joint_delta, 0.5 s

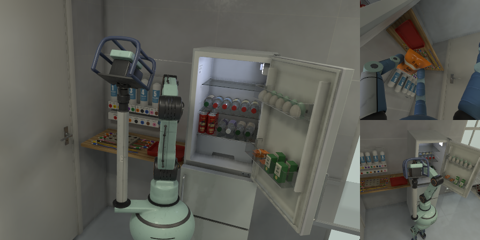R joints 0 -29 113 3 59 -102, 350 7 463, 55 3 -84, -17 98 -7, 96, tips 0 -45 147, 97 56 127, -7 7 147. Torso joints 317. Base. Camera -1221 38 925, 95 -7 -31, -5 -100 7

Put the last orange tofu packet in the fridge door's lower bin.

R503485494507517489497t500502500i500500500m500498499
